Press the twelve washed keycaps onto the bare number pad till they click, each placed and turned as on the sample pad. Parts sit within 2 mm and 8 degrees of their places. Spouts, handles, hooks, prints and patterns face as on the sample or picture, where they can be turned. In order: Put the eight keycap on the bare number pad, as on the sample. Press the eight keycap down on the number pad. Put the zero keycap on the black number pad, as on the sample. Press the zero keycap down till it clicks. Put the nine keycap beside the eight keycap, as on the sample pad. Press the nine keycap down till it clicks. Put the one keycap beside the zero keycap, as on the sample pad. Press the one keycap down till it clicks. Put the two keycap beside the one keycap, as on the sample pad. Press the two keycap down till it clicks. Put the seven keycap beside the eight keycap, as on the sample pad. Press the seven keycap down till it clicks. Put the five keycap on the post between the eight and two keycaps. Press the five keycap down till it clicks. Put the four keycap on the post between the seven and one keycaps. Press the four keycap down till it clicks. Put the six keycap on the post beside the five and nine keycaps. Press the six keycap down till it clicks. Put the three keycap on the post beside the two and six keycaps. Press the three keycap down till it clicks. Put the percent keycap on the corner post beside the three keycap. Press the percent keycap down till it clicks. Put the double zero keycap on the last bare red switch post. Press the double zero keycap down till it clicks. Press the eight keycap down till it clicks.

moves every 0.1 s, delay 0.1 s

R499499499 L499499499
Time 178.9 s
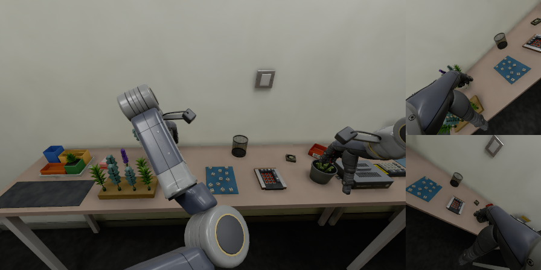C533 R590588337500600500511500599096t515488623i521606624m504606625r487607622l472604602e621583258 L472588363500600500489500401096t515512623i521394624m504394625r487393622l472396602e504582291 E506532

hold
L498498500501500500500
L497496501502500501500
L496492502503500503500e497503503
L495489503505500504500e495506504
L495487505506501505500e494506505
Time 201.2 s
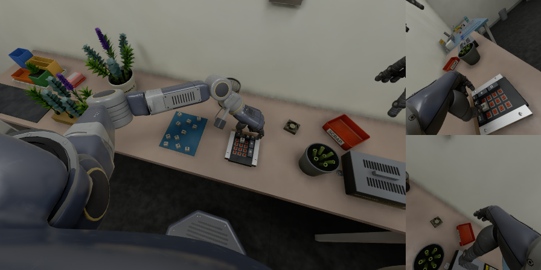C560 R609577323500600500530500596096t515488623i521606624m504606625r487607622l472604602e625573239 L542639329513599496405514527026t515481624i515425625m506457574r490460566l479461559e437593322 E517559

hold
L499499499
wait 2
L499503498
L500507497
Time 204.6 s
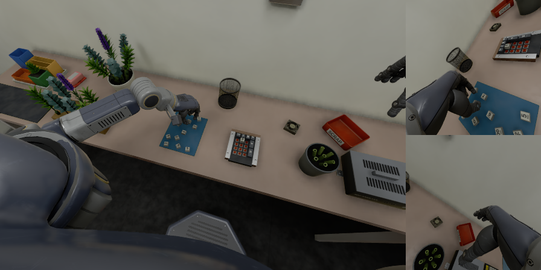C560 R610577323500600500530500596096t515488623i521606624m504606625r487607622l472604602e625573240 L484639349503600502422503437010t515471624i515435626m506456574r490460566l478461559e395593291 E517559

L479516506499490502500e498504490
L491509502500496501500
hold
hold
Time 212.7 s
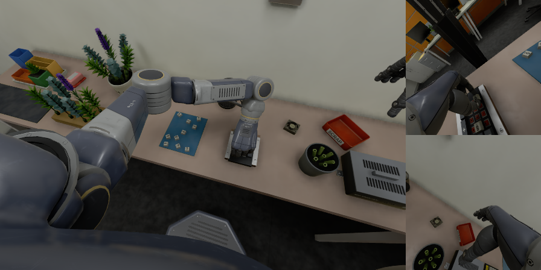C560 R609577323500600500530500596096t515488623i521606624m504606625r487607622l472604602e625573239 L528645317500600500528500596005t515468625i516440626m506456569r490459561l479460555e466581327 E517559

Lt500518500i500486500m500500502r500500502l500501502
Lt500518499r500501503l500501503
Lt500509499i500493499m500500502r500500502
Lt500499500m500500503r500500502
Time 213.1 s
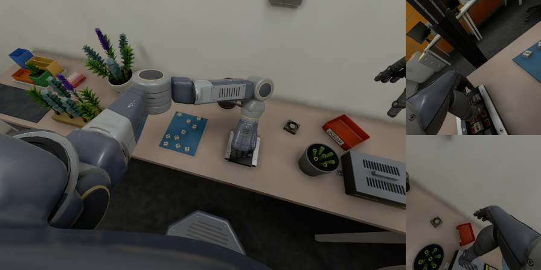C560 R609577323500600500530500596096t515488623i521606624m504606625r487607622l472604602e625573239 L528645317500600500528500596027t515483624i515426626m506456571r490460563l478461557e466581327 E517559

Lt500496501r500500502l501500501
Lm500500502
L499497499500499500500t500498500
L499492498499497500500l500500501
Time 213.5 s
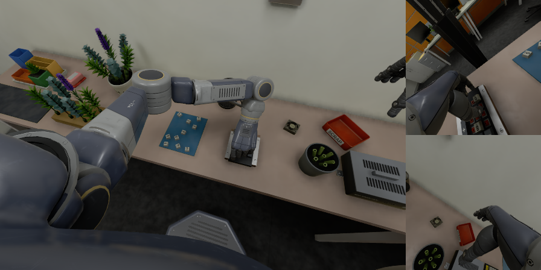C560 R609577323500600500530500596096t515488623i521606624m504606625r487607622l472604602e625573239 L528645317500600500528500596028t515483625i515425625m506456573r490460566l479461559e467581327 E517559

L500488496497493501500
L501488493494488501500e494500501
L502490490492484501500e491503501
L502493490492482501500
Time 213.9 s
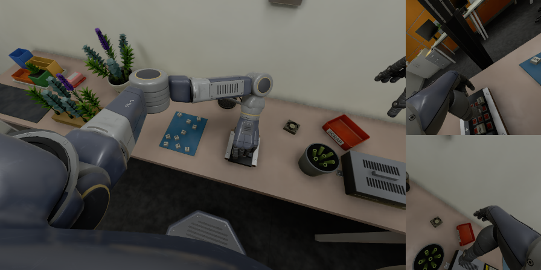C560 R609577323500600500530500596096t515488623i521606624m504606625r487607622l472604602e625573239 L529641316499600495518505598026t515482624i515425625m506456574r490460566l479461560e465581328 E517559

L502496491493484500500
L501498493495489500500
L500499495497494500500
L499500498
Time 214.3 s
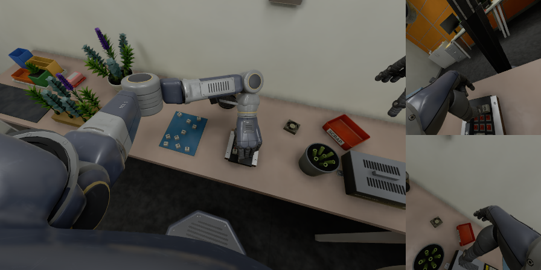C560 R609577323500600500530500596096t515488623i521606624m504606625r487607622l472604602e625573239 L530639312501599485495515599026t515482624i515425625m506456574r490460566l479461560e460584327 E517559

hold
hold
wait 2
L498503499
L498507498
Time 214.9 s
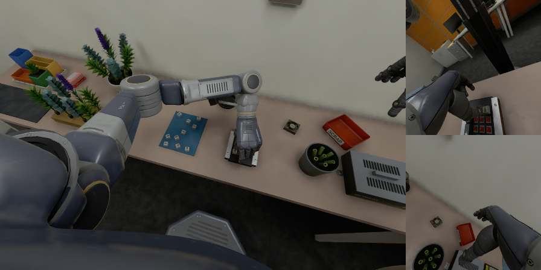C560 R609577323500600500530500596096t515488623i521606624m504606625r487607622l472604602e625573239 L530639311501599484493516598026t515482624i515425625m506456574r490460566l479461560e459585327 E517559

L498508499
L498508499
L499510499
L499512499
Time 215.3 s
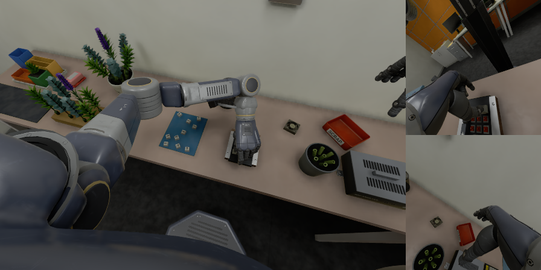C560 R609577323500600500530500596096t515488623i521606624m504606625r487607622l472604602e625573239 L530642311501599484493516598026t515482624i515425625m506456574r490460566l479461560e459586326 E517559

L499516498
L498518498499500500500t499501501e503505497
L498520498
L498521498
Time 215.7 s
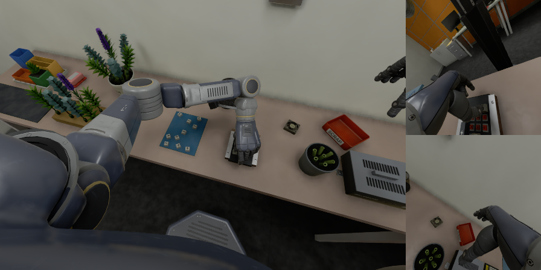C560 R610577323500600500530500595096t515488623i521606624m504606625r487607622l472604602e625573240 L531643312501599486493514599025t516480623i515425625m506456574r490460566l479461560e460586327 E517559

L498521497t498504502
Lt497505502
Lt496506503
Lt496507503
L497518495t497503502i500503500
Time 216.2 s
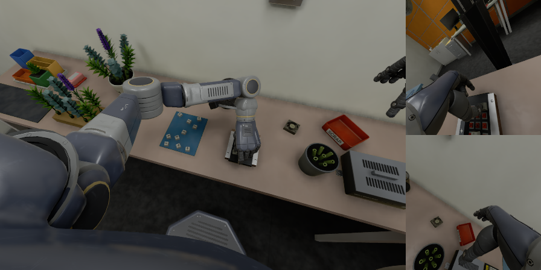C560 R610578323500600500530500596096t515488623i521606624m504606625r487607622l472604602e625573240 L531644313501599487493513599022t517478623i515425625m506456574r490460566l479461560e460586327 E517559

L497506495t498494501i500511500
L497493496t499501501i500503500m500500499r500500499l500500499
L492485501496495499500t500498500i500502500m500500498r500500497l500500498
L483482507499490499500t500496499i500502499m500500497l500500497e472495503
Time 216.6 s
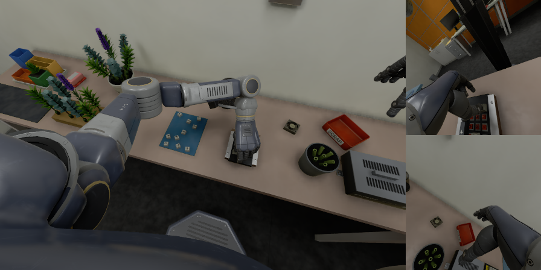C560 R610578323500600500530500596096t515488623i521606624m504606625r487607622l472604602e625573239 L530642312501599486493514599017t515476624i515431625m507456574r490460566l479461560e459586327 E517559

L470485514501483500500m500500497r500500497e456496501
L461490519502478501500t500498500i500502500m500500502r500500502l501500502e445500495
L458494523503475501500t500498501i500502501e443502489
L459498524503475501500t500498501e445502484
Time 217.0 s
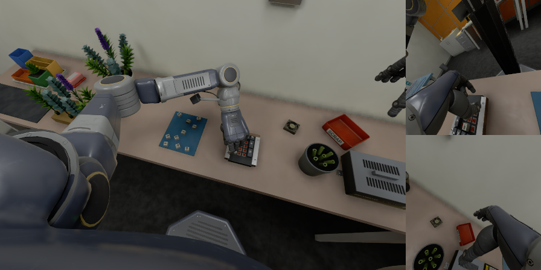C560 R609577323500600500530500596096t515488623i521606624m504606625r487607622l472604602e625573239 L519636318504599488469513594014t515473624i515433625m507456571r490460563l478461557e440585326 E517559

L460500523503475502500t500500501i500501500e450501481
L460502522503475502500t500496499i500504499m500500499r500500499l500500499e455501478
L459504522503475503500t500499500i500501500m500500501r500500501l500501500e459501476
L459507523503475503500t500496499i500503500m500500499r500500499l500500499e464502475
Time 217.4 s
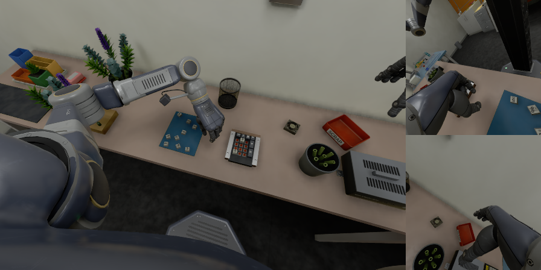C560 R609577323500600500530500596096t515488623i521606624m504606625r487607622l472604602e625573239 L501636329505600495435507576012t515472625i515434625m507456574r490460566l479461559e417586318 E517559

L460510524502475503500i500502500m500500498r500499498l500500498e469503474
L462514522502477503500t500501500i499500500m499500500r500500501l500499500e475504475
L473516515502483503500i500499500r500500501l500500501e485505482
L485515508501490502500m500500502e493505490
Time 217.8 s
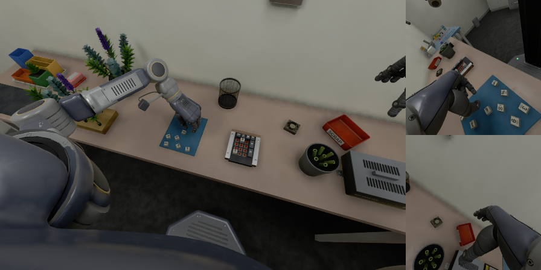C560 R610577323500600500530500596096t515488623i521606624m504606625r487607622l472604602e625573239 L484640339502600499412502547007t515469624i515437625m507456572r490460565l479461558e403587306 E517559

L494509503m500500501
L498503501
hold
hold
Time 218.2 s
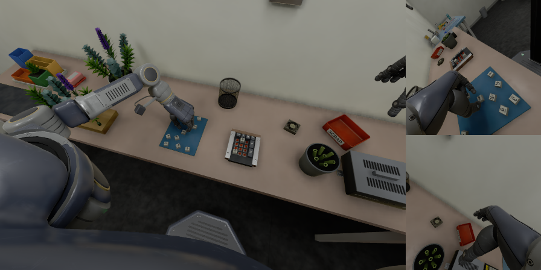C560 R610577323500600500530500596096t515488623i521606624m504606625r487607622l472604602e625573239 L480645342500600500408500539010t515471624i516436625m506456574r490460566l479461559e401588303 E517559

hold
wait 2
L501499499
hold
hold
